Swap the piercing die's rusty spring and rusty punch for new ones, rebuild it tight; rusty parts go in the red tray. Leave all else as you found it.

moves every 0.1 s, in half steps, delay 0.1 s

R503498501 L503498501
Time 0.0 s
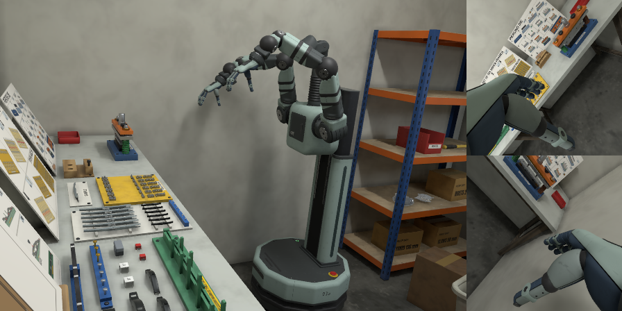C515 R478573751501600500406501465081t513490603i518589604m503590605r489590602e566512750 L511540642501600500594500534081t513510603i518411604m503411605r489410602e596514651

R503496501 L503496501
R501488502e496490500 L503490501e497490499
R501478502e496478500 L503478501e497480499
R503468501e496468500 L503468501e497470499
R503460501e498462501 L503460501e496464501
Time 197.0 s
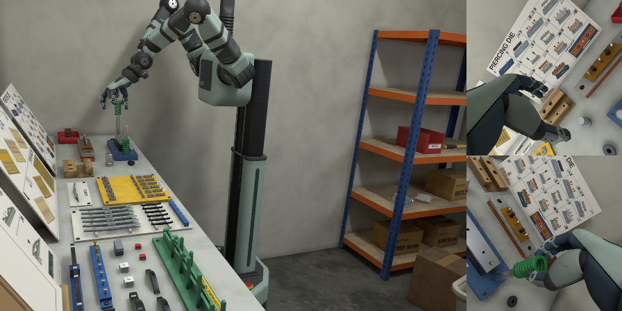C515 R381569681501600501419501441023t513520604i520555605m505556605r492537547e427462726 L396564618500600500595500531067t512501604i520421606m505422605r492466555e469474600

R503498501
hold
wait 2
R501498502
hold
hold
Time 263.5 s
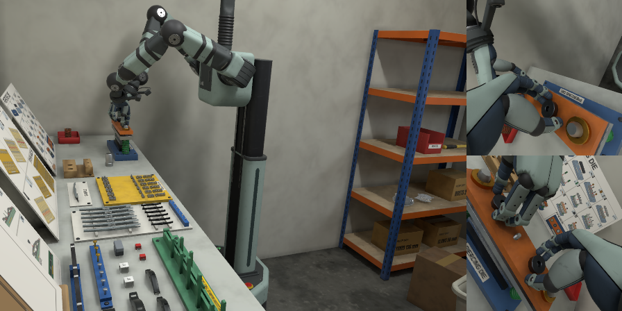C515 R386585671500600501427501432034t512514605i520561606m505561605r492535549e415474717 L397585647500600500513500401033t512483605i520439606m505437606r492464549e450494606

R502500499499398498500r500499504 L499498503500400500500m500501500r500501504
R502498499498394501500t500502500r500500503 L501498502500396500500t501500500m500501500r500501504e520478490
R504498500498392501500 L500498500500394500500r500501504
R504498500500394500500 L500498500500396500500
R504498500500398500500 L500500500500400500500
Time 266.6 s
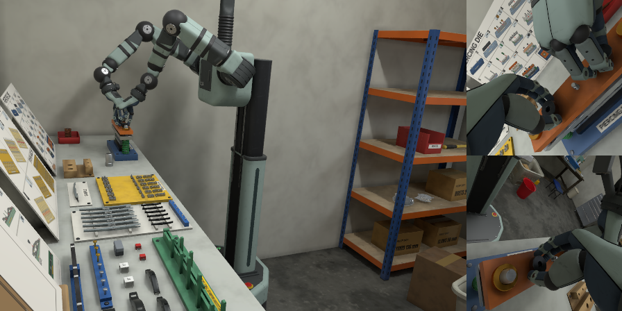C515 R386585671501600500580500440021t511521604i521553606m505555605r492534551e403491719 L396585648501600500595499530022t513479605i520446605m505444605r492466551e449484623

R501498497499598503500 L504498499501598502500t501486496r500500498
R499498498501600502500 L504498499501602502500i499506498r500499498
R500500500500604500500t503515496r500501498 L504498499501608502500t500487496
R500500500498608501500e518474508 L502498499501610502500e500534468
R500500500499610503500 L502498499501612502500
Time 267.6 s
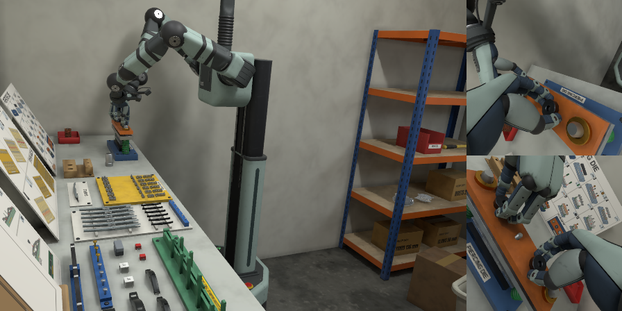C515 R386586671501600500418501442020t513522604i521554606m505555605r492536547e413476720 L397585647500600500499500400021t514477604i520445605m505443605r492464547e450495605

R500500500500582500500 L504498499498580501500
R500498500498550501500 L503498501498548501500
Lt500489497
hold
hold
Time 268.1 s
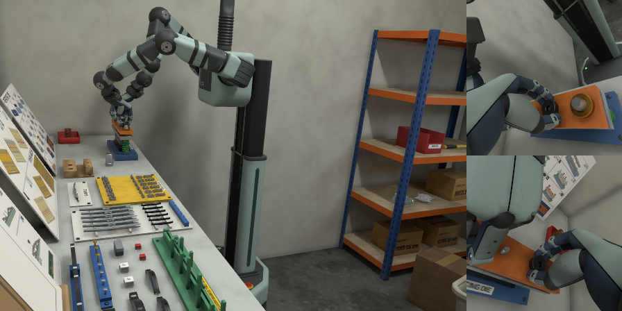C515 R386586671500600500400500493021t513521604i521554605m505555605r492536547e421477702 L397585647500600501447501415021t513478604i520445605m505443605r492464547e443501616

Lt500490498i499506499m500506498
Lt499492498i499505499m500505498
hold
L503496501
Li499504499
hold
R503498501
Rt502514497i498493498
Rt501507499i499497499m500498499 Lt500496499i500502499m500502499
Rt500499500i501500500m500500501 L503496501500498500500t500501500i501500500m500499500
R503500501500494500500i500501500m500501500 L503496501500492500500i500499500
R503500501500484500500 L504498500500486500500t500501500
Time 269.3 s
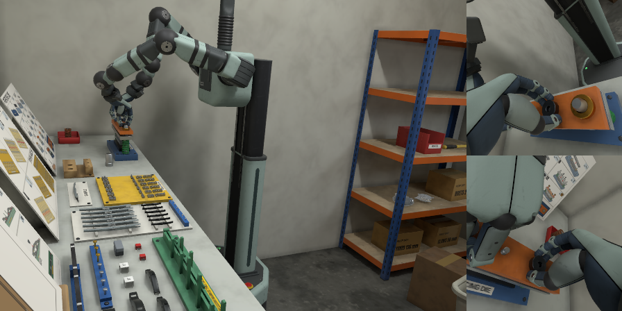C515 R386586671500600500400500492023t512519605i521554605m505556606r492536547e420477702 L397585647500600501448501414024t513480604i521445605m505442605r492464547e443501615

R503500501502462499500t501500500i500501500m500501500 L504498500500464500500i499499500m500499500
R503500501502434499500t500499500i500502500m500502500e480488553 L503500503500434500500t500502500i500498500m500498500
R503498501500418500500t500495500i500506500m500506500r500500501e475488570 L501498504500416500500t500504500i500496500m500495500
R503496501498414501500i499507500r500499504 L503498501502412499500i500495500m500496500r500500501
R503498501500412500500t499497500i499505500r500498505 L503498501502414499500t500502500m500498500r500501504e537482451
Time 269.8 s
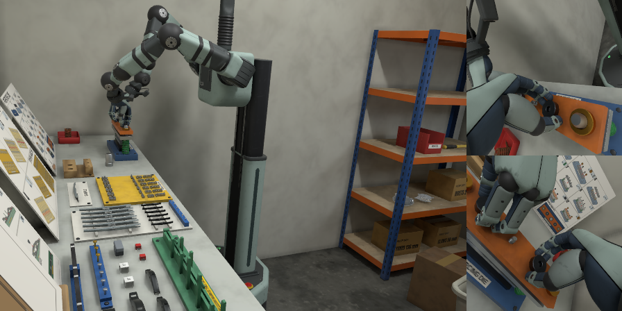C515 R386586671500600501418501443030t513516605i521559606m505560605r492536547e415474718 L397585647500600500498500400030t513482604i520441606m505439605r492464547e450494604

R503498501500406500500t500501500r500498506 L501498504500408500500
R502498499499398498500 L499498503500400500500r500501505
R502498499499394498500t500502500r500500503 L499498503500394500500r500501504
R504498500500392500500 L501498502500394500500r500501504
R504498500500396500500 L500498500500396500500e488480537
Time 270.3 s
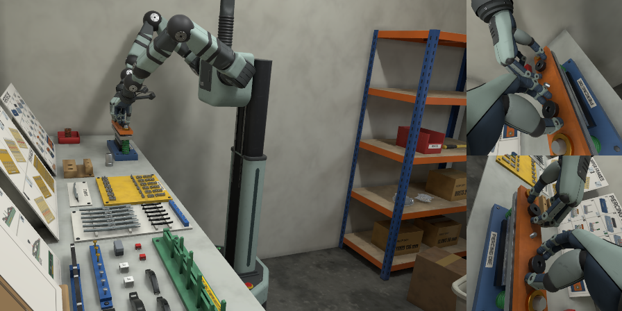C515 R386586671500600501495501400033t513516605i520562606m505562605r492534554e406482731 L397585648501600500579500438033t513484604i520438606m505438605r492466553e457487601

R504498500500400500500r500500501 L500498500500400500500
R503498501500402500500 L500498500500402500500
R503498501500402500500 L498498501500402500500
R505500502502402499500 L498498501500400500500
R507500502502398499500 L500500500500396500500
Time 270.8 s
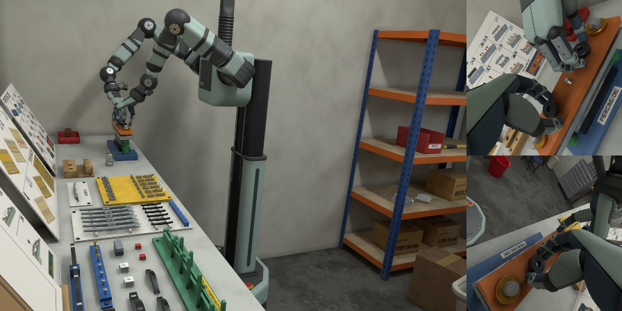C515 R386585671500600500572500430033t513517605i520562606m505562605r492534556e403489722 L397585647500600501599499517033t513484604i520438606m505438605r492466555e451484617

R504498500502412499500 L502500499500410500500
R504498500500450500500 L504500500499448498500
hold
L504498500500498500500
R504498499 L503498501
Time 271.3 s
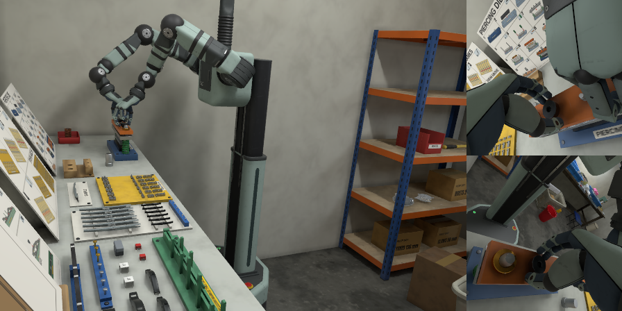C515 R386585671500600500599500484033t513517605i520562606m505562605r492534556e403495710 L396585647500600501571499570033t513484604i520438606m505438605r492466555e445487635

Rt500503500i500496500m500497500 Lt500497500i500504500m500503500
Rt500506500i500494500m500495500 Lt500495500i500506500m500505500
Ri500494500m500495500 Lt500495500i500506500m500505500
Rt499500500i500494500m500495500 Lt500496500i500506500m500505500
Rt500499500i500494500m500495500 Lt500496500i500506500m500505500
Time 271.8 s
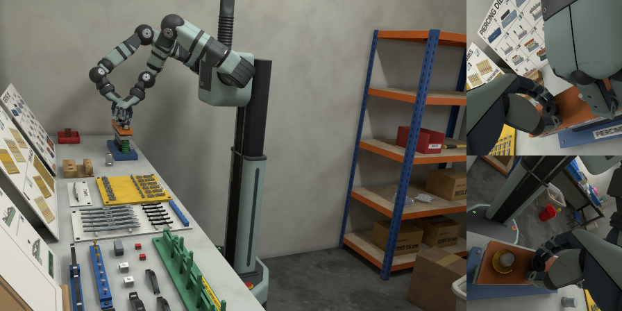C515 R386585671500600500599500483026t513520605i520557606m505558605r492534556e403496710 L396585647500600501572499570025t513480604i520443606m505442605r492466555e445487635

Ri500499500m500495500 Lt500499500i500502500m500501500
Rm500497500 Lt500494498i499503498m500503498r500500499
Rt500508499i500496499m500499499r500500499 Lt501489497i498506498m500505497r500500497
Rt500513497i499493498m500497498r500500498 Lt501487496m500507497
Rm500496498r500500497 Lt501489497i499507498
R504498500500518500500t501510498 L504498499500518500500t501489497i499508498r500500498
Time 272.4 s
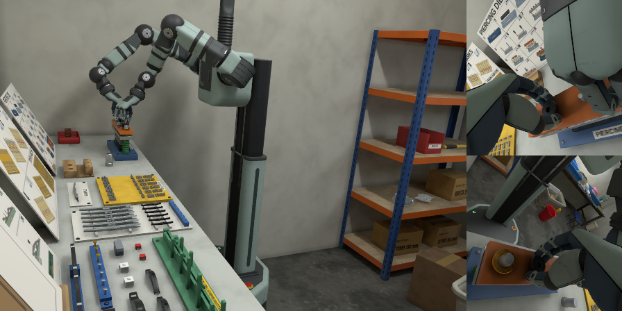C515 R386585671500600500599500483022t512520605i520554606m505555605r492534554e403496710 L396585648500600501572499570021t513478604i520445606m506443605r492466552e445487635

R504498499500560500500r500500498 L504498499500560500500r500500498
R504498499500592500500r500500498 L504498500501592502500t500488497i499507498r500500498
R502498499500600500500t502511497m500495498r500500498 L506498500501600502500t499489497i499506498r500500498e530492390
R501498497500598500500i499493498r500500498 L506498500501598502500t499488497r500500498
R501498497500596500500t502510498i499494499r500500498 L504500499501596502500r500499498
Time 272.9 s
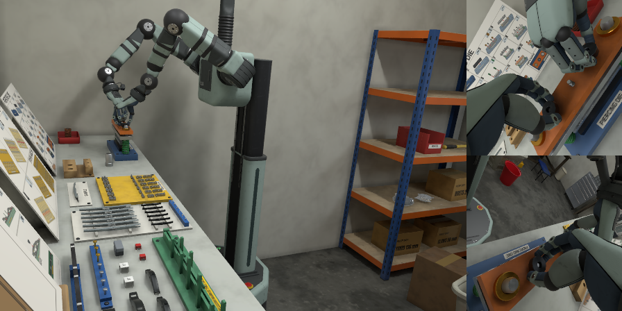C515 R386585671500600501560500420022t512520604i520554606m505555605r492534551e404487724 L397585648501600501600499502020t513478604i520446605m505443605r492466549e452484613

R502498499498596501500r500500498e512472549 L504498499501598502500
R500498500498600501500t502511498r500501498 L504498499501602502500r500499499
R501500502500606500500t503513497i499494498m499494498 L504498499501608502500
R501500502501608502500t503514497i499493498r500501499 L503498497501610502500
R501500502501610502500r500501499e522474462 L501498497501612502500r499499499
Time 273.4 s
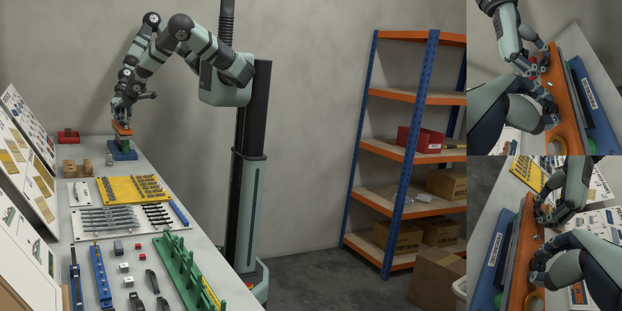C515 R386586671501600500478500402022t512520604i520554606m505555605r492535548e407480732 L397585648500600500567500426020t513478604i520446605m505444605r492465548e457489600

R501500502500602500500t503513497e514488458 L501498497501604502500
R501500502498592501500i499492497m500493497e517494438 L502498499498594501500
R501500504501586502500 L502498499498588501500
R503500501501586502500 L502498499500586500500
R503500501500588500500 L502500499500588500500
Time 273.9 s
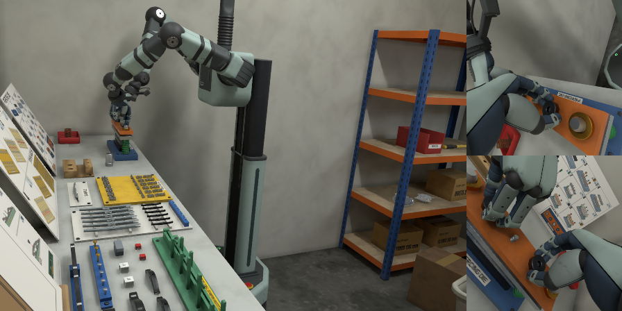C515 R386586671501600500410500456021t513521604i521554606m505555605r492536547e414476717 L397585647500600501482501402020t514478604i520446605m505443605r491464547e449496606

R503500501500566500500 L503498501498566501500
R503500501501532502500 L501498502498530501500t498493499i499505499m500505499
hold
hold
Ri498492498m500494498 Lt499491497
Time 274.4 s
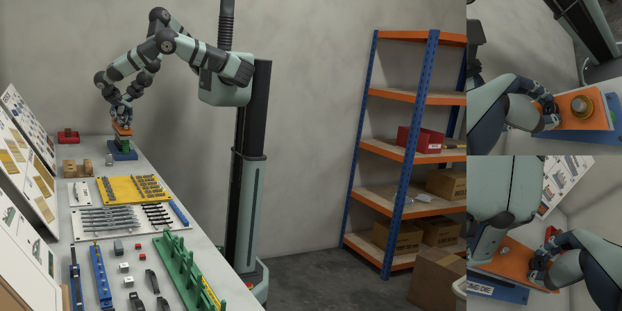C515 R386586671499600500400499493021t513521604i521554605m505555605r492536547e421477702 L397585647500600501447501415021t513478605i520446605m505443606r491464547e443501615

Rt501506499i499496499m500497499 Lt500496499i500502499m500502499
R503498501501496497500t500499500i501500500m500499500 L501500502500496500500t500501500i500499500m500500499
R503498501499488498500i500501500m500501500 L503498501500488500500m500499500
R503500501500478500500t500499500 L503498501500478500500t500501500
R503500501500452500500i499501500m500501500 L503498503499452498500t500501500i500499500m500499500
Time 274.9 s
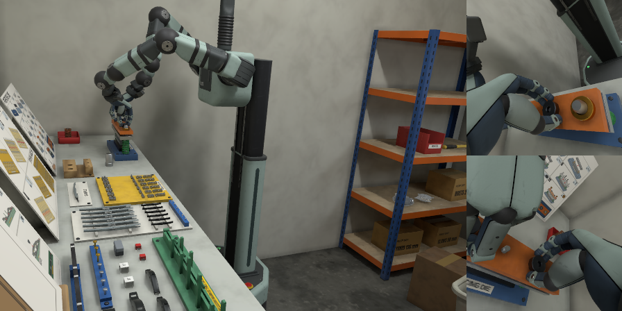C515 R386586671500600500401500487024t512519605i521556606m505556605r492536547e420476703 L397585647500600501452501412024t513479605i521444606m505442606r491464547e443500615

R503500501500426500500t500499500i500501500m500502500e480486559 L503498503500426500500t500502500i500498500m500499500
R503498501500414500500t500496500i500505500m500506500r500500501 L503498501500414500500t500505500i500494500m500495500r500500501e539476440
R504496500501414502500i500506500m500505500r500499504 L503498501502414499500t500504500m500496500r500501504
R503498501500412500500t500498500r500498505 L501498502502412499500t500502500r501502505
R500498500499404498500r500498505 L500498504500404500500r501502506
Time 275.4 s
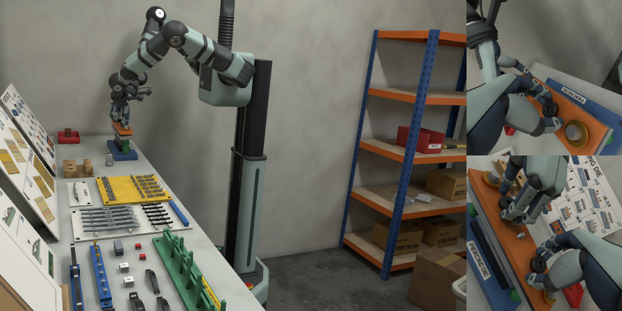C515 R386586671500600501439501421034t512516605i521562606m505562605r492535551e411476725 L397585647500600501529501404033t513484605i520439606m506437606r491465550e453493600

R500498500499396498500t500501500r500499504 L501500502500398500500
R503498501500392500500r500500503 L501498502500394500500m500501500r500500503
R503498501498392501500 L500498500500394500500
R503498501500398500500 L500498500500398500500
R503500501500402500500m501500500 L498498501500400500500
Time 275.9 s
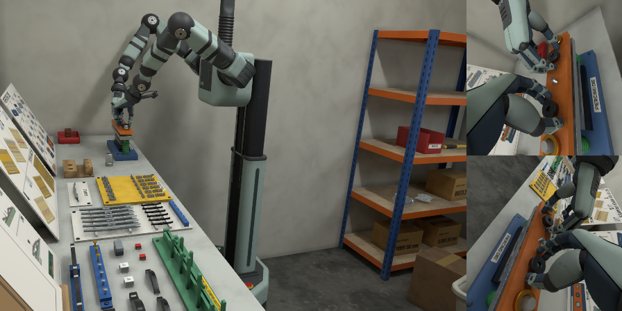C515 R386585671500600500523500403033t512516605i520562606m505562605r492534555e406482731 L397585647501600500592500461033t513484605i520438606m506438606r492466555e456487601

R504500500500402500500 L499498503500402500500e464490589
R505500502500402500500 L499498503500402500500
R504498500502400499500 L500500500500400500500
R504498500502398499500 L502498499499396498500
R504498500502426499500 L502498499499422498500
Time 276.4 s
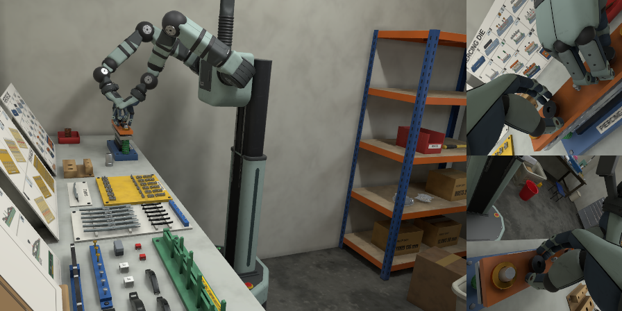C515 R386585671500600500595500469033t512516605i520562606m506562605r492534555e403494713 L396585647500600501582499558033t513484605i520438606m506438606r492466555e446486630

R504500500500468500500
L504500500500492500500
hold
hold
hold
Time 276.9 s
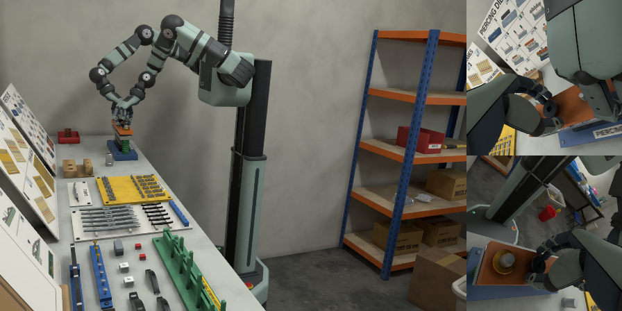C515 R386585671500600500599500483033t512516605i520562606m506562605r492534555e403496711 L396585647500600501572499570033t513484605i520438606m506438606r492466555e445488634

hold
L502500499
L501502497
hold
hold
Rt500501500i499497500m500499500 Lt500499500i499502500m500501500
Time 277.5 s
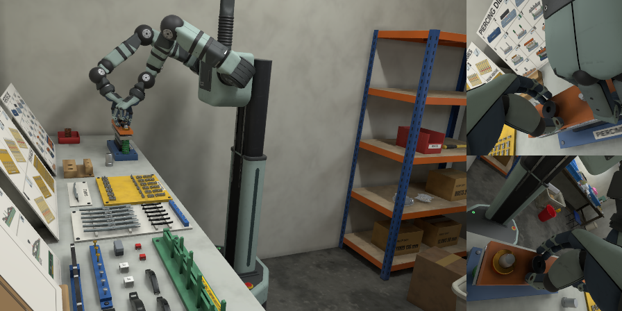C515 R386586671500600500599500483033t512516605i520562606m506562605r492534555e403496711 L396585647500600501572499570033t513484605i520438606m506438606r492466555e445488634

Rt500504500i499494500m500495500 Lt500496500i499506500m500505500
Rt500505500i500493500 Lt500495500i500506500m500506500
Rt500505500i500493500m500495500 Lt499495500i500506500m500506500
Rt500499500i500493500m500494500 Lt499500500i500506500m500506500
Rt500499500 Li500506500m500501500
Rt500503499i500497499m500499499 Lt500497499i500502499m500502499
